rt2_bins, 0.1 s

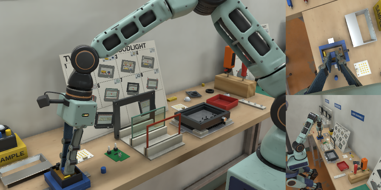R 379 463 58, 0 26 -97, 100 -1 -1, 14. Base. Camera -226 703 483, 73 -59 -35, -63 -77 0

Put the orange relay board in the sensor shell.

0 128 128 128 128 128 128 255 128 128 128
